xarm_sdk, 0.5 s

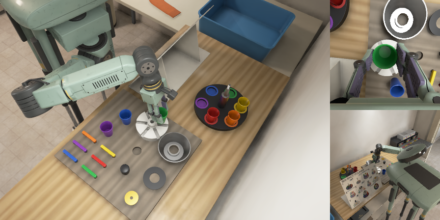R 609 31 1029, 24 7 -97, 31 -95 1, 46. Base. Camera 958 -302 1826, -37 37 -85, 67 74 4
arm.set_servo_cartesian([609.5, 30.8, 1028.5, 179.5, -14.5, 18.1])
arm.set_gripper_position(325)
base.move(0.0, 0.0, 0.0)

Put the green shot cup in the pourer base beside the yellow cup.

arm.set_servo_cartesian([618.9, 158.7, 1023.3, 179.8, -15.1, 20.5])
arm.set_gripper_position(277)
base.move(0.0, -0.1, 0.0)
